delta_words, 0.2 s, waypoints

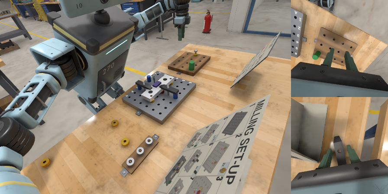R -150 493 -58, 40 91 -14, -34 0 -94, 46. L 170 340 906, -1 100 1, 49 0 87, 34. Base. Camera 508, -10 65 75, 99 15 0

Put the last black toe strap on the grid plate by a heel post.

R down 1 close 32 L right 0 B500500500
